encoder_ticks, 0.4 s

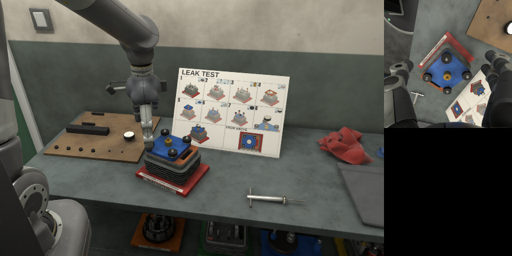R joints 21 7 -16 118 -15 65 -56, 408 -250 186, 0 0 -100, 100 1 0, 143, tips 0 -85 177, 30 82 178, 0 82 178, -30 124 157. Torso joints 709. Base. Camera -328 -270 622, 85 -14 -52, -16 -99 0
2284,2125,1866,3395,1875,2783,1413,143,0,-85,177,30,82,178,0,82,178,-30,124,157,709,0,0,2048

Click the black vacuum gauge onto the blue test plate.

2253,2182,1891,3337,1887,2786,1463,114,0,-73,176,30,65,178,0,63,178,-30,124,158,709,0,0,2048
